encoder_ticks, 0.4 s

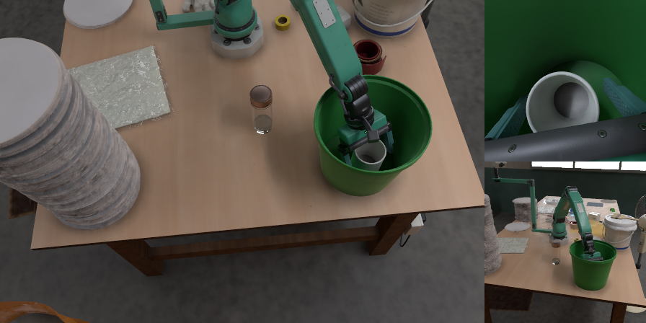R joints -31 38 95 18 -171, 520 313 68, 42 25 -87, 40 -91 -7, 110. Camera 1012 26 1082, -46 -4 -89, 7 99 -8
1694,2479,3129,2253,97,110

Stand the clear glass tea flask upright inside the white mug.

1700,2392,3148,2308,97,110
